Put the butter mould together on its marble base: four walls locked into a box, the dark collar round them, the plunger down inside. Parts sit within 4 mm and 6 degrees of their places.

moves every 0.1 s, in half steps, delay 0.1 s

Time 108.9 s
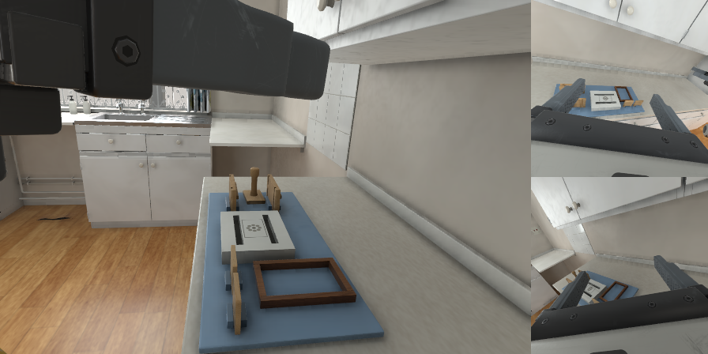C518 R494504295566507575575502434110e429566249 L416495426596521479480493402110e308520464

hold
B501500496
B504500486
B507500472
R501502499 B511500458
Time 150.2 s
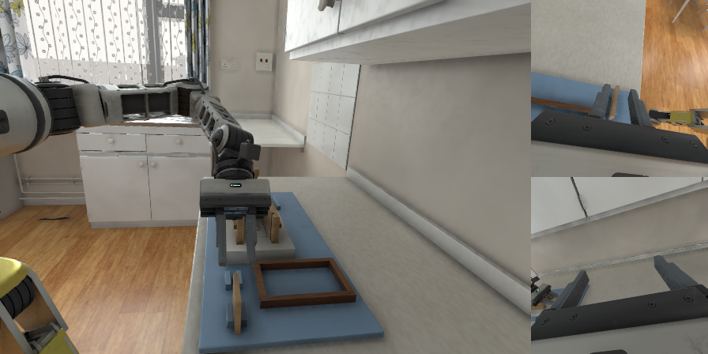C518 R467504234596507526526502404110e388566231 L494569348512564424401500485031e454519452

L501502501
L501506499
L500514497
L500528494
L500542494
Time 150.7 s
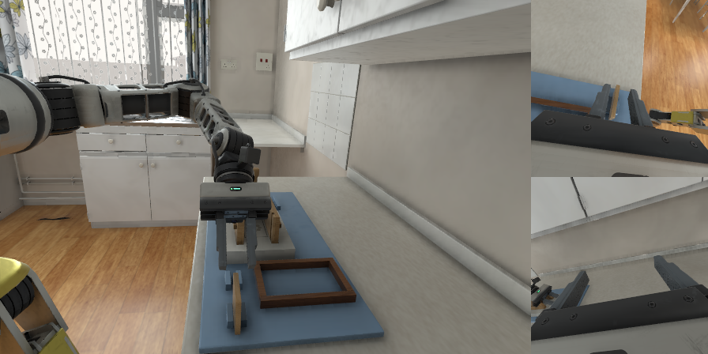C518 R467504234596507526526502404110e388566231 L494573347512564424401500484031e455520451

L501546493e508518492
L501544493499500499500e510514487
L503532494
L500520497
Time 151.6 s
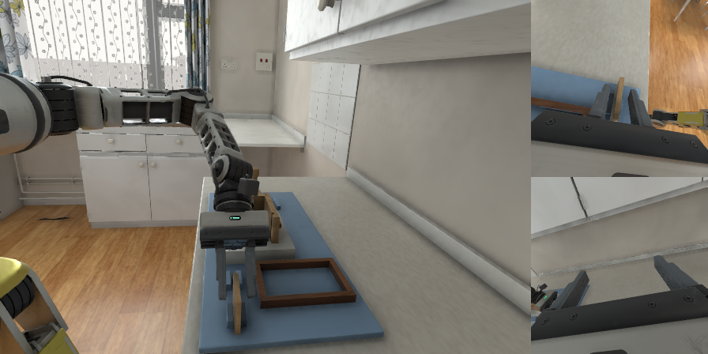C518 R467504234596507526526502404110e388566231 L494583346512564424401500485031e457524449

L500500500
hold
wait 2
L500488500
L500472500
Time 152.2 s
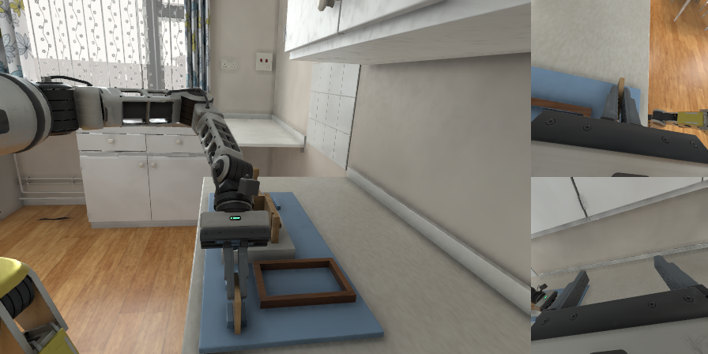C518 R467504234596507526526502404110e388566231 L494582346512564424401500485007e457524449

L500448500
L500430503
L503418508500492500500
L504418518500482503500
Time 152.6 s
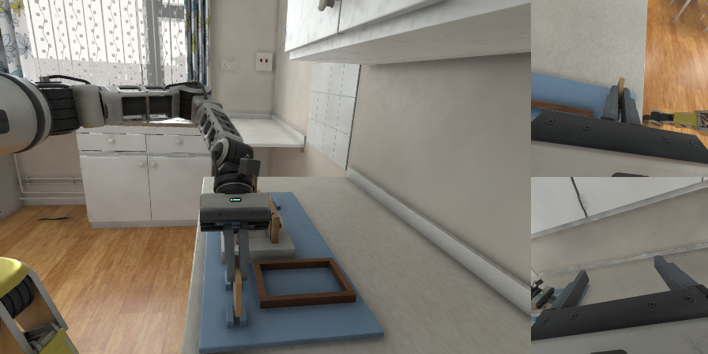C518 R467504234596507526526502404110e388566231 L494570346513564424401500484007e454517451

L506430528500474503500
L508448537499466501500
L510470541499462501500e465454521
L511488542499462501500
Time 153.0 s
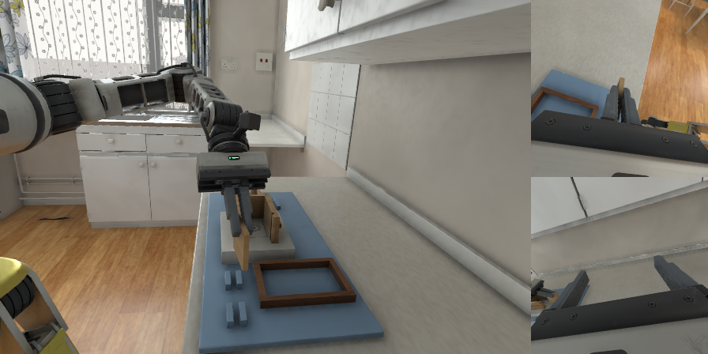C518 R467504234596507526526502404110e388566231 L496557353528564428407499463007e447507456

L510498544499462501500
L508502545500460503500
L510502544500460503500
L510500544499460501500
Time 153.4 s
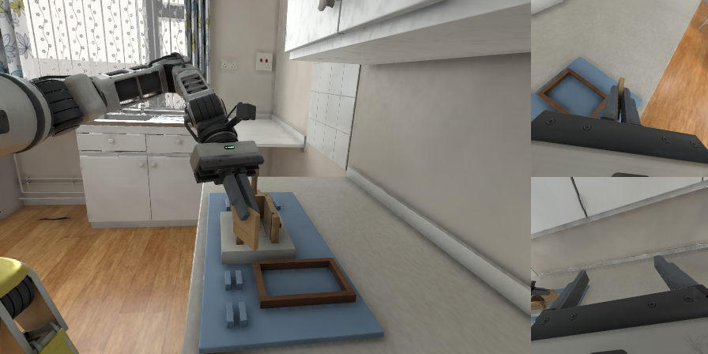C518 R467504234596507526526502404110e388566231 L498556363546564439422498438007e442505460

L508500545499460501500
L508500545497460503500
L508500545499462501500e489506508
L508500545499462501500e492502506
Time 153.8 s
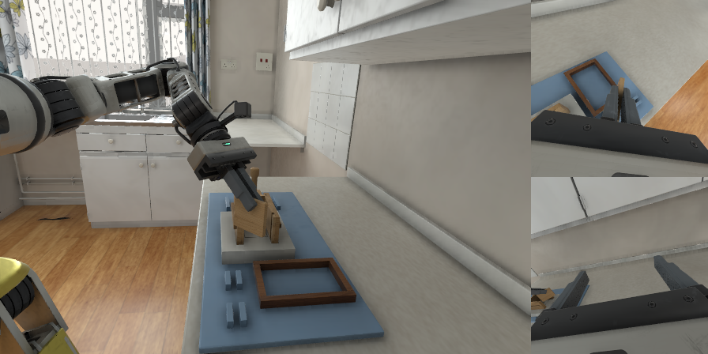C518 R467504234596507526526502404110e388566231 L500556371560564452440496420007e439508463

L507500547497460500500e493506507
L507500547497460500500e497504503
L507500547499462501500
L504500547499462501500
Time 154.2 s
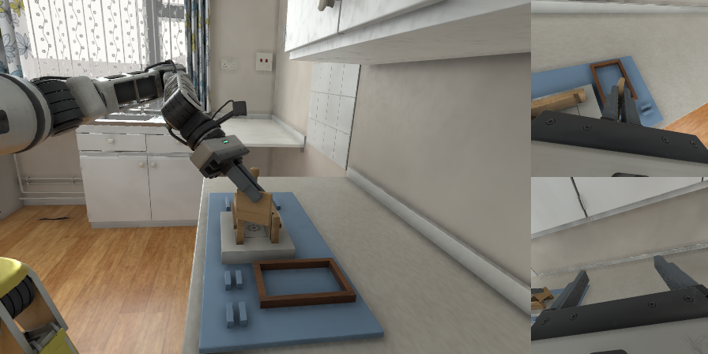C518 R467504234596507526526502404110e388566231 L501556382572564472469494405007e438509464

L504502547499460501500
L504502547499460501500
L506502545500462500500
L503506542499466499500e507494493
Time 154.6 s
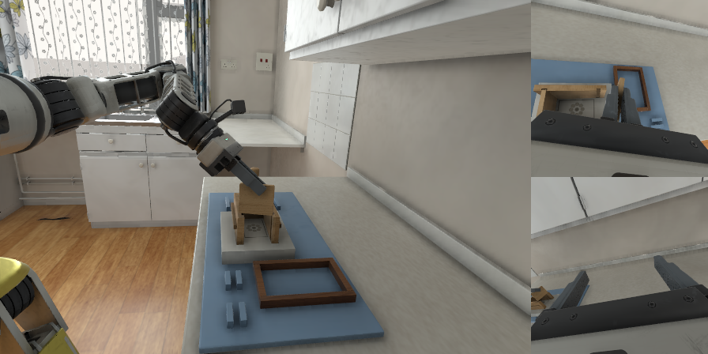C518 R467504234596507526526502404110e388566231 L503556393577564493498492400007e439509464

L501508533499474499500e507496493
L500508520500484500500
L501506510500492500500
hold
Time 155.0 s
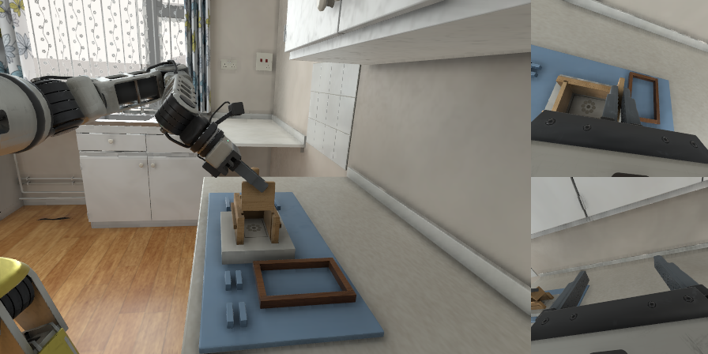C518 R467504234596507526526502404110e388566231 L503558398577564505514492401007e440509463

hold
hold
L500506497
L500510497499502501500
L500512500
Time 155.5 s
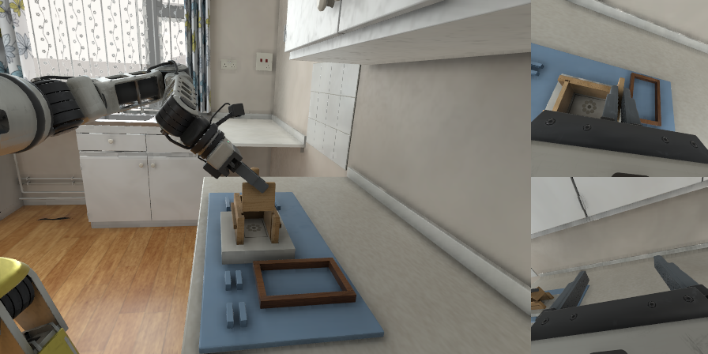C518 R467504234596507526526502404110e388566231 L503559398577563506515492401007e440510463

L500508503496500499500
L500504503
L500504503499500501500
hold
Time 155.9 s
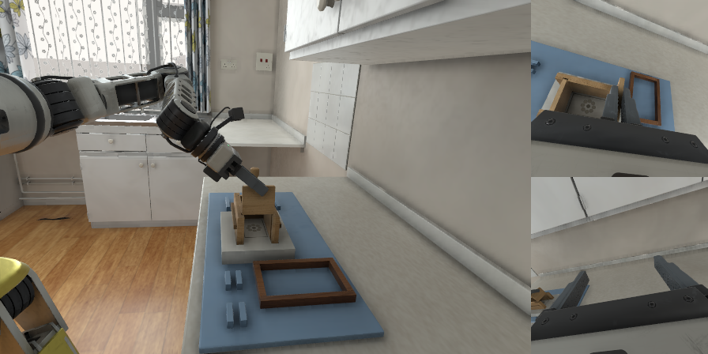C518 R467504234596507526526502404110e388566231 L503560399577563504514489402007e439511464

L499504504
hold
L499506504504500501500
L500504500508500500500
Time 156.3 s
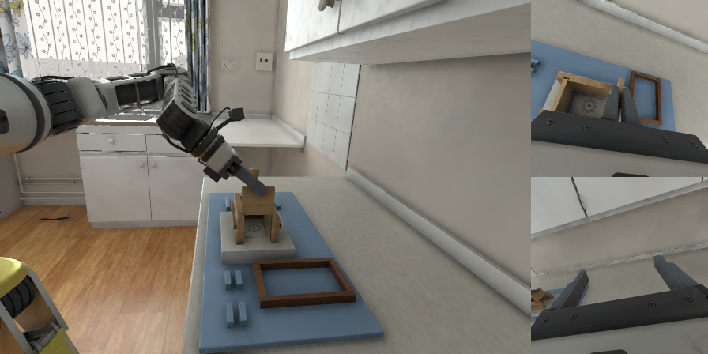C518 R467504234596507526526502404110e388566231 L503560399577564504514490402007e439511464

L501506496513500501500
L503510494514500503500
L503514494511500503500
L500522494
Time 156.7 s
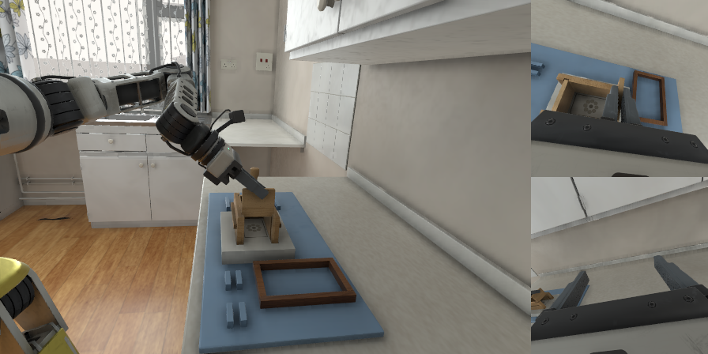C518 R467504234596507526526502404110e388566231 L503562399576564509514497401007e442510461

L500530497
L500536500e508508494
L500538500
L499536499
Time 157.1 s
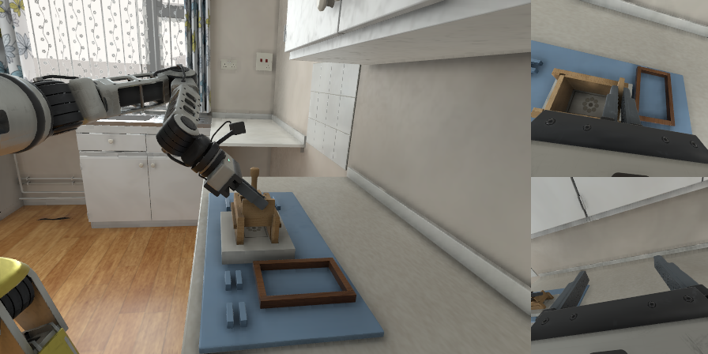C518 R467504234596507526526502404110e388566231 L503569398576564511514500401007e446512459

L499532499
L500522500
L500514500
L500508500
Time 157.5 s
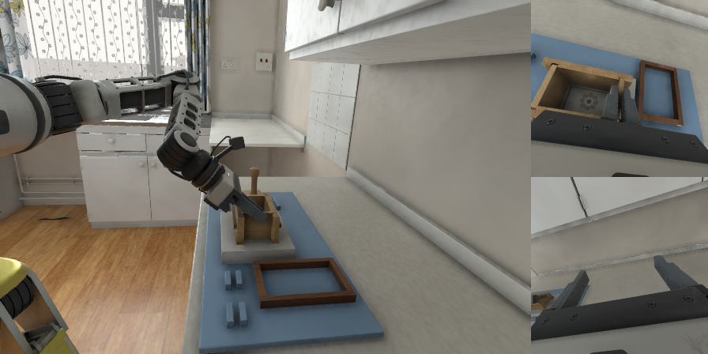C518 R467504234596507526526502404110e388566231 L503575398576564511514500401007e447515458

hold
hold
L500504500500500500515
hold
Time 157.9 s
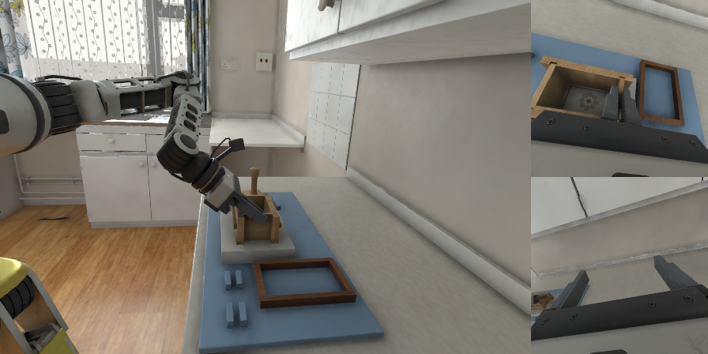C518 R467504234596507526526502404110e388566231 L503575398576564511514500401013e447515458

hold
hold
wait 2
L500488500
L500474500
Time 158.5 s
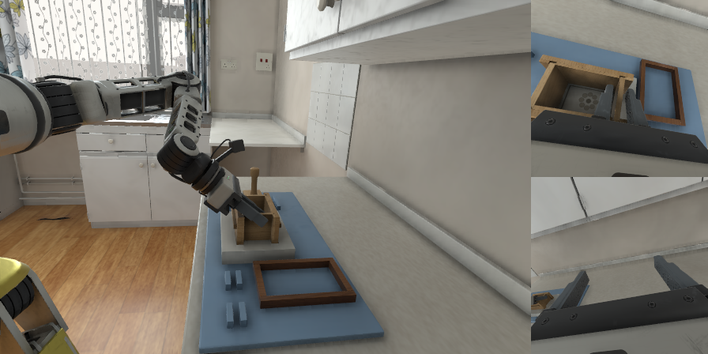C518 R467504234596507526526502404110e388566231 L503575398576564511514500401022e447515458

L501456499500502500500
L506446497501506501500
L514454492500516500500e480476508
L523470486500524500504e480484511
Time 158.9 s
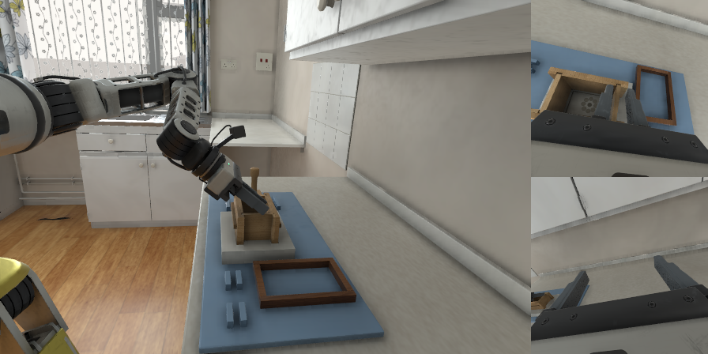C518 R467504234596507526526502404110e388566231 L504566397576564508511500401022e444510460

L531486483499530501500
L534496480499536501500
L534500480500538500500
L533500479500538500503
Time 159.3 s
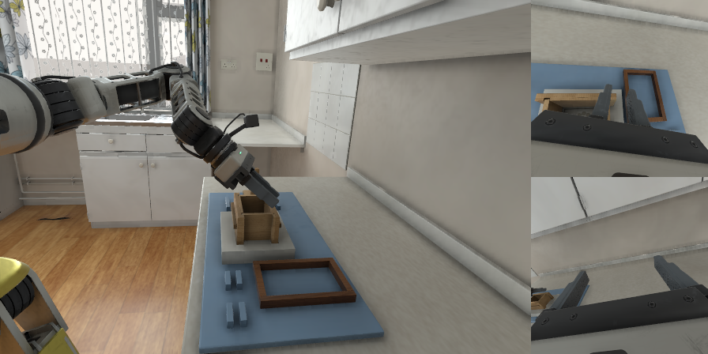C518 R467504234596507526526502404110e388566231 L511563393576565490487500401026e440510463

L533502479501538501500
L533500479501538501500
L530500479500538500500e504486493
L531500480500538500504e507488493
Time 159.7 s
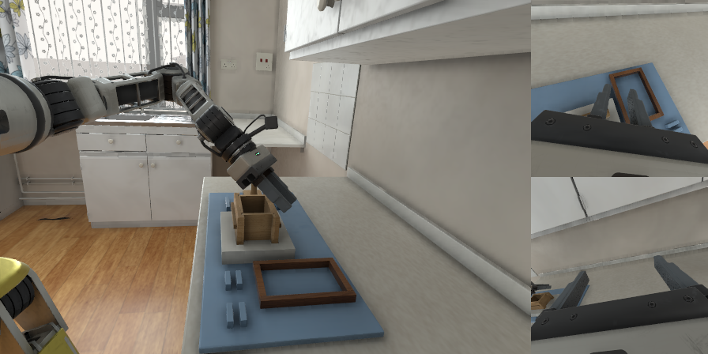C518 R467504234596507526526502404110e388566231 L518563389569565470460500408029e440509463

L531500480501538501500e514494489
L531500480501538501500e518504487
L530500482500538500500e521514487
L528500480500538500503
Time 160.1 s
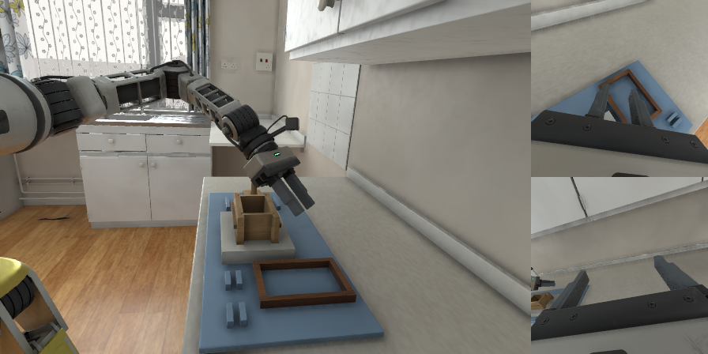C518 R467504234596507526526502404110e388566231 L524563385559566454439500421033e443509461

L528500480500538500500
L528502480500538500500
L527502482500538500500
L527508482501538499500
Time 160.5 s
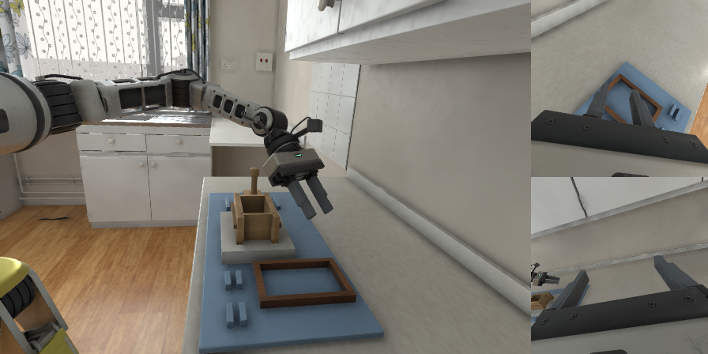C518 R467504234596507526526502404110e388566231 L531564380542566438417499444036e451517455

L527524482501538499500
L528542483500538500500
L527556484500536500500
L525560486501534499500
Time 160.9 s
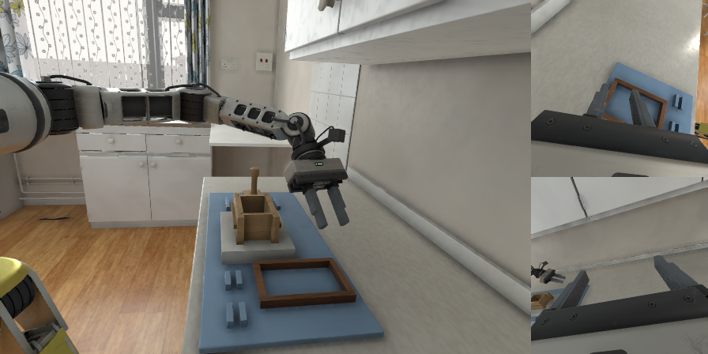C518 R467504234596507526526502404110e388566231 L537570377523566429405499469036e460527444

L518550490501524499500
L511532494501514499500
L506514500501506499500
hold
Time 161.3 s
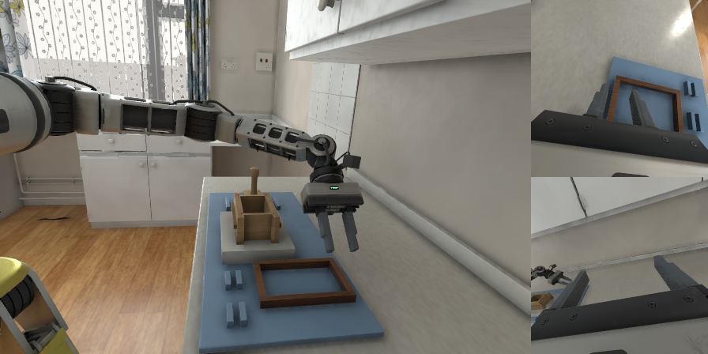C518 R467504234596507526526502404110e388566231 L540579375511567426401500485036e465532434

L501500501500500500500
hold
L500500500
L500502500
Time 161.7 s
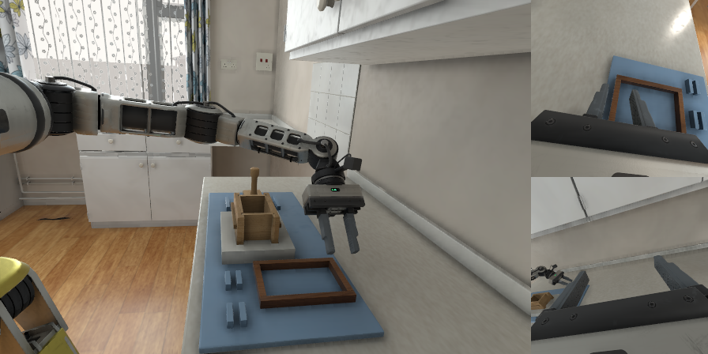C518 R467504234596507526526502404110e388566231 L540579375511567426401500485036e465532434

L500506500
L501514499
L501528496
L501540493
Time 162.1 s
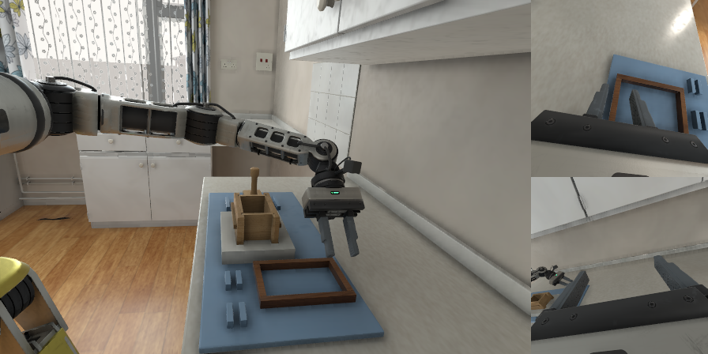C518 R467504234596507526526502404110e388566231 L540582374511567426401500485036e465534433

L500546492
L500544492
L500534494
L501520496
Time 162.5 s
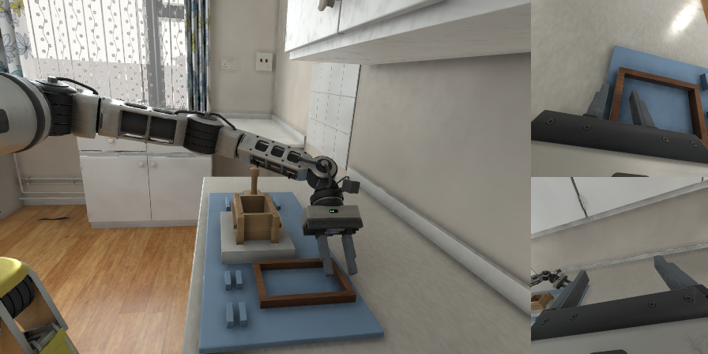C518 R467504234596507526526502404110e388566231 L540591373511567426401500485036e466538429

L501508499
hold
hold
L500500500500500500464
hold
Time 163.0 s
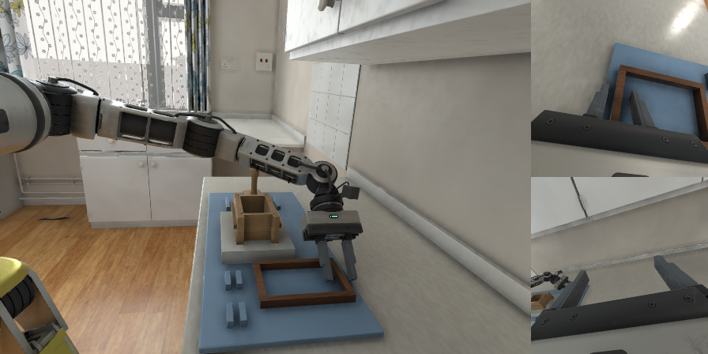C518 R467504234596507526526502404110e388566231 L540592372511567426401500485036e466539428

hold
hold
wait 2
L500488500
L499472501500498500500
